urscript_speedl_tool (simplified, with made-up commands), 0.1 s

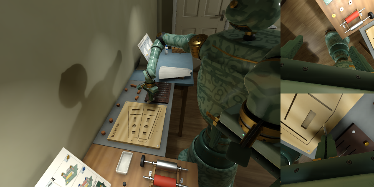R 23 690 839, 0 100 0, -61 0 79, 2. L 176 319 157, 0 100 0, -43 0 90, 110. Base. Camera 762, -5 60 80, 100 8 0

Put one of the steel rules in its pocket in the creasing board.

right: speedl(in_tool([0.062, 0.008, 0.005, 0.00, -0.01, -0.68]), a=5)
right: rq_move(255)
left: speedl(in_tool([0.000, 0.000, 0.000, 0.00, 0.00, 0.00]), a=5)
left: rq_move(0)
set_base([0.000, 0.000, 0.00])
